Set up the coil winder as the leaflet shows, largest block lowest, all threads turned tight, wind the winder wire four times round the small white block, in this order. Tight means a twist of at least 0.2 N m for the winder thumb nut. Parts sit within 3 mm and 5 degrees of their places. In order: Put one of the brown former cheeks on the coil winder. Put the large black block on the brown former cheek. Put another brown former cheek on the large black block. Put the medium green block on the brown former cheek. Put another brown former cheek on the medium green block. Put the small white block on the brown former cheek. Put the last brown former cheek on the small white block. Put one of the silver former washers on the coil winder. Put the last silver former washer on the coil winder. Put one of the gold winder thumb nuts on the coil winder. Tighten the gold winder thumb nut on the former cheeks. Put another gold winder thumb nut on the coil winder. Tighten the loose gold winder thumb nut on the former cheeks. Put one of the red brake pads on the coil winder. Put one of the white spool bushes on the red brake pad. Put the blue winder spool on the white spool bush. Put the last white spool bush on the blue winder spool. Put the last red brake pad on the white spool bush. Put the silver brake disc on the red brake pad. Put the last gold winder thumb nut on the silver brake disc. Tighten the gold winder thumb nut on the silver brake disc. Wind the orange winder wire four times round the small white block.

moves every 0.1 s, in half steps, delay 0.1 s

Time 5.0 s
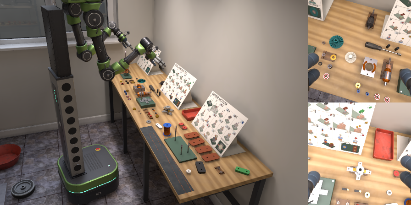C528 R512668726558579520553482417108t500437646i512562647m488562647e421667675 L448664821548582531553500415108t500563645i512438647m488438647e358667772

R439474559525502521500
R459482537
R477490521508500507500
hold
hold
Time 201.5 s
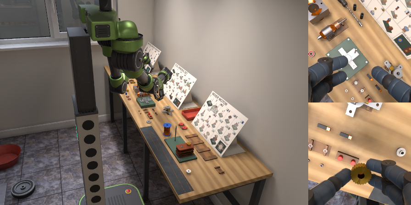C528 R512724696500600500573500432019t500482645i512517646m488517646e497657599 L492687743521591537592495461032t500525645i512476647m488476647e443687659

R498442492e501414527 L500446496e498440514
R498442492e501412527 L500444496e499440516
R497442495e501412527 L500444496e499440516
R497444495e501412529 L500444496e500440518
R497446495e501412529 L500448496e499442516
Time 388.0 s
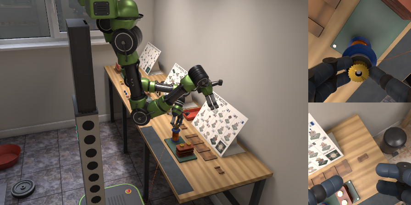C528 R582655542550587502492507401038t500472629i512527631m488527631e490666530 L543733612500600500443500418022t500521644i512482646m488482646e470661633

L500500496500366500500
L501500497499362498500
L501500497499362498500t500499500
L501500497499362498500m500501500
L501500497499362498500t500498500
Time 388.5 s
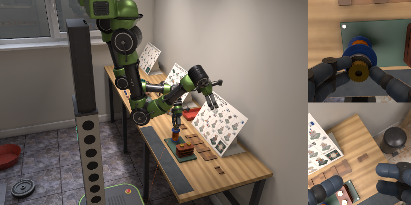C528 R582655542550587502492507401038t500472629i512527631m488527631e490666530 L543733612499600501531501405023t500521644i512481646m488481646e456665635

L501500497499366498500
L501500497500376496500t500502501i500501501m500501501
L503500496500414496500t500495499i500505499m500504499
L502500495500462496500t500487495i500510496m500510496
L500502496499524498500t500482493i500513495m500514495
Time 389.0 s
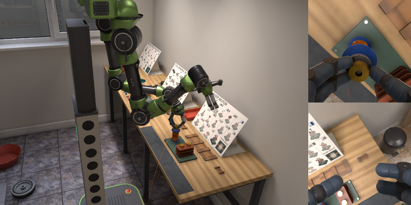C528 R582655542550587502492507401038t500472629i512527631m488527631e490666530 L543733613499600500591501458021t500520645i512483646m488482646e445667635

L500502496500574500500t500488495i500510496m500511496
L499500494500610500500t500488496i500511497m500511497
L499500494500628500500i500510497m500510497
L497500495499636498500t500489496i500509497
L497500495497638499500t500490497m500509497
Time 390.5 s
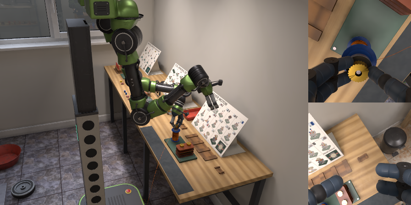C528 R582655542550587502492507401038t500472629i512527631m488527631e490666530 L543733612500600500430500428019t500519645i512483646m488483646e472660632

Lm500506498
Lt500497499i500503499m500503499
L500502496500496500500t500499500i500501500m500501500
L500502496500480500500t500501500i500499500m500499500
L501502497500440500500t500503500i500498500m500498500
L501502497500402500500i500498500
L501502497500376500500
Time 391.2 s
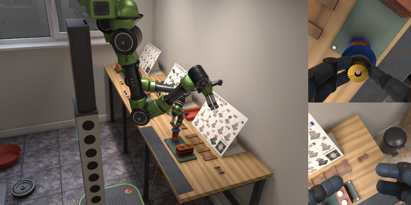C528 R582655542550587502492507401038t500472629i512527631m488527631e490666530 L543733612500600500438500422022t500520645i512482646m488480647e471661633

L501500497500364500500t500499500
L501500497500362500500t500499500
L501500497499360498500
L501500497499362498500t500501500i500498500m500499500
L501500497501362497500
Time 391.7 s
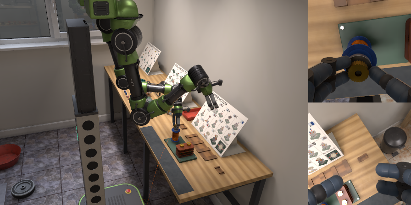C528 R582655542550587502492507401038t500472629i512527631m488527631e490666530 L543733612499600501523501403024t500521645i512480646m488480646e456665635

L501500497501366497500t500502501
L501500497500380496500t500497501i500504500m500503500
L503500496500420496500t500498499i500503499m500503499
L503500496500468496500t500490496i500509497m500509497
L501502497502530499500t500484493i500513495m500513495
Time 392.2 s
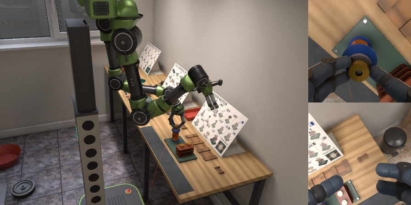C528 R582655542550587502492507401038t500472629i512527631m488527631e490666530 L543733612499600500589501455023t500520645i512481646m488481646e445667635

L498502496502578499500t500489496i500509497m500510497
L498502496500612500500t500488496i500509497m500510497
L498500496500628500500t500486495i500510497m500511497
L500500496497636499500
L498500496497640499500t500487495i500509497
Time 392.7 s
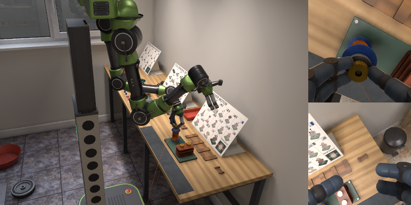C528 R582655542550587502492507401038t500472629i512527631m488527631e490666530 L543733612499600501560501420018t500518644i512484645m488483646e449667635

L498502496498642501500m500510496
L498502496498642501500
L498502496498640501500t500489496i500508497m500509497
L498500496499634503500t500491497i500506498m500507498
L498500496499598503500t500497499i500502499m500503499
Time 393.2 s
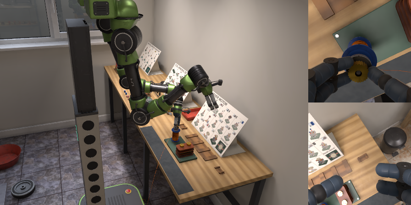C528 R582655542550587502492507401038t500472629i512527631m488527631e490666530 L543733612501600501468501405018t500518644i512484645m488483646e464663634

L498500496499550503500t500501500i500499500m500499500
L500502496499482503500t500501500i500499500m500499500
R498502496 L501502497500426500500t500501500
L501502497500386500500
L499500498500368500500
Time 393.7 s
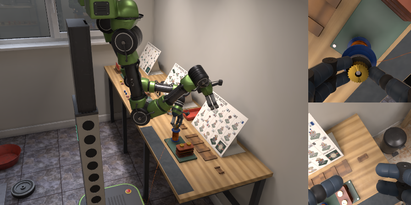C528 R582655542550587502492507401038t500472629i512527631m488527631e490666530 L543733612500600500445500416022t500520644i512482646m488481646e469661633

L501500497500364500500
L501500497500362500500
L501502497499362498500
L501502497499362498500
L501500497498364496500
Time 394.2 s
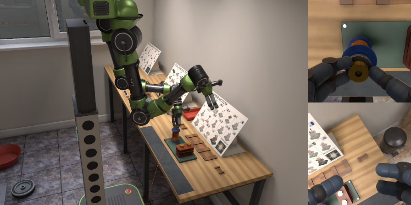C528 R582655542550587502492507401038t500472629i512527631m488527631e490666530 L543733612499600501535501406022t500521644i512482646m488481646e454666635

L501500497501370497500t500503501i500498501m500501500
L501500497500402496500t500497500i500502500m500503500
Lt500488496i500509497m500510497
L500500496501506497500t500479492i500516494m500516494
L500502496502562499500t500482492
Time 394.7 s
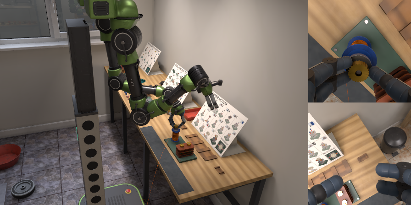C528 R582655542550587502492507401038t500472629i512527631m488527631e490666530 L543733612499600499591500459020t500519644i512483646m488482646e445667635

L500502496502602499500t500488496i500510497m500511496
L500500496500624500500t500490497i500509498m500508498
L500500496499634498500i500510497m500509497
L500500496497640499500t500488496m500510497
L500502496497640499500
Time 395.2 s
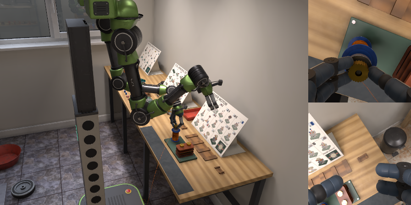C528 R582655542550587502492507401038t500472629i512527631m488527631e490666530 L543733612499600501551501414018t500519644i512483646m488484646e451666635

L500502496498642501500t500489496i500509497m500509497
L498502496498640501500t500490497i500508497m500508497
L498502496499640503500t500491497
L498500496499616503500
L498500496499576503500i500507498m500507498
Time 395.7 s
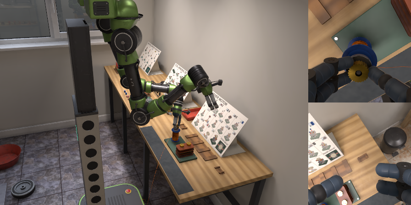C528 R582655542550587502492507401038t500472629i512527631m488527631e490666530 L543733612501600501458501409018t500519644i512483646m488484646e466662633

Lt500492498
hold
hold
L500502496
Lt500493498m500507498
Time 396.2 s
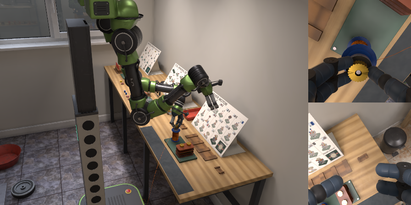C528 R582655542550587502492507401038t500472629i512527631m488527631e490666530 L543733612500600500431500428019t500518645i512483646m488483646e472660632

Lt500495498i500505498m500505498
Lt500498499i500502499m500502499
Lt500501500i500499500m500499500
Lt500502500i500498500m500498500
Lt500502500i500498500m500498500
hold
L501502497500494500500
L501502497500458500500
L501502497500416500500t500499500
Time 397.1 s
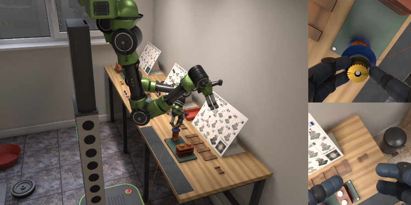C528 R582655542550587502492507401038t500472629i512527631m488527631e490666530 L543733612500600500431500428024t500521645i512480646m488480646e472660632

L499502498500382500500
L499502498500366500500
L499502498500360500500
L499500498500360500500
L501500497499360498500
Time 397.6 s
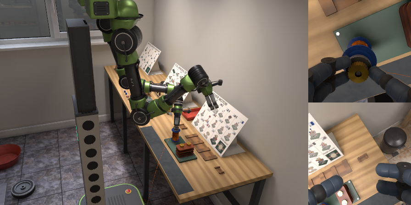C528 R582655542550587502492507401038t500472629i512527631m488527631e490666530 L543733612499600501497501400024t500520645i512480646m488480646e460664634

L501500497499360498500
L501502497498364496500
L501500497500370496500t500502501i500502500m500502500
L501500497500404496500i500504500m500504500
Li500499500
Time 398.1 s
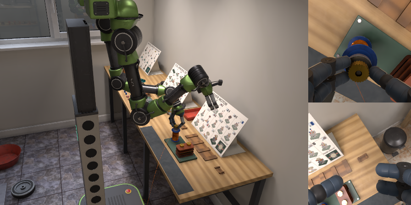C528 R582655542550587502492507401038t500472629i512527631m488527631e490666530 L543733612498600500580501440024t500521645i512480646m488480646e447667635

L502500495501482497500m500504500
L500502496502502499500t500495499i500503499m500503499
L500502496500534500500t500488496i500510497m500508497
L498502496500566500500t500480492i500516495m500515494
L500502496500594500500t500481491i500516494m500516493
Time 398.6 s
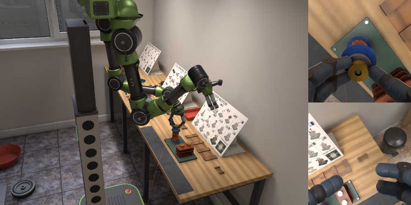C528 R582655542550587502492507401038t500472629i512527631m488527631e490666530 L543733612500600500590500457020t500519645i512482646m488482646e445667635

L500502496500608500500t500485494i500513496m500512496
L500500496500614500500t500483493i500514495m500513495
L500500496497616499500t500481492i500516494m500515494
L498500496497616499500t500480491i500517493m500516493
L498500496498616501500m500516494
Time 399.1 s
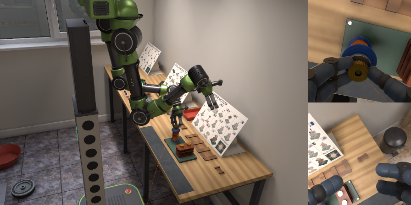C528 R582655542550587502492507401038t500472629i512527631m488527631e490666530 L543733612500600501540501408017t500518644i512483646m488484646e452666635

L498500496498614501500
L498500496500614500500
L498500496500614500500
L498500496501614502500
L500500496499586503500
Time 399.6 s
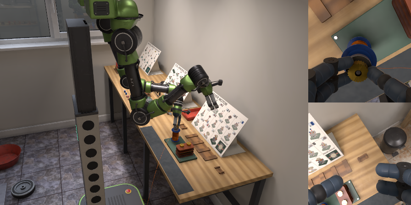C528 R582655542550587502492507401038t500472629i512527631m488527631e490666530 L543733612501600500462501407017t500517644i512483646m488484646e465663634

L500500496499552503500
hold
hold
hold
hold
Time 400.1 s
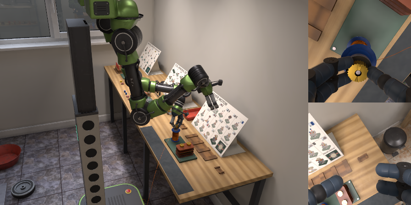C528 R582655542550587502492507401038t500472629i512527631m488527631e490666530 L543733612500600499431500428017t500517644i512483646m488484646e472660632

L498502496500500500500
hold
hold
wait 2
Lt500490496i500509497m500508497
Lt500501500i500501500m500501500
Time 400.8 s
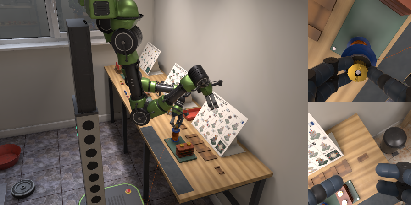C528 R582655542550587502492507401038t500472629i512527631m488527631e490666530 L543733612500600499431500428018t500518644i512483646m488483646e472660632

Lt500502500i500499500m500499500
Lt500503500i500498500m500497500
L500502496i500498500
hold
L501502497502478499500t500499500
L501500497503440501500t500499500
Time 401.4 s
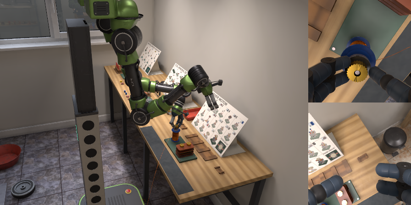C528 R582655542550587502492507401038t500472629i512527631m488527631e490666530 L543733612500600499431500428024t500521644i512480646m488480646e472660632

L501500497503402501500
L500498496501380502500
L500500496500372500500
L501500497499370498500
L501500497499392498500
